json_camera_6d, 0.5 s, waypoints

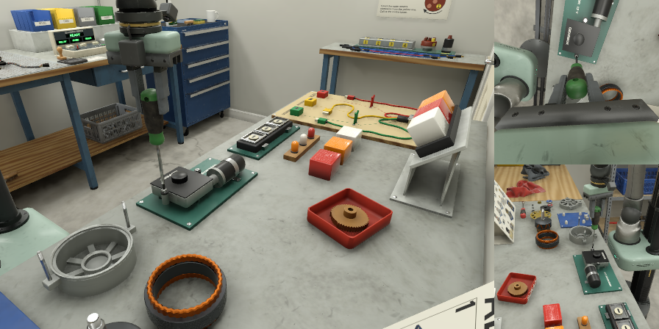R -166 -104 577, 0 88 48, 97 11 -21, 31. Base. Camera 415, 0 -88 -48
{"arm": {"position": [-0.166, -0.104, 0.577], "rotation": [0.242, -0.469, 0.849, 0.970, 0.114, -0.214], "gripper": 0.031}, "base": [0.000, 0.000, 0.000]}

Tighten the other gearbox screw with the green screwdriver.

{"arm": {"position": [-0.165, -0.101, 0.578], "rotation": [0.827, -0.273, 0.492, 0.563, 0.402, -0.723], "gripper": 0.022}, "base": [0.000, 0.000, 0.000]}
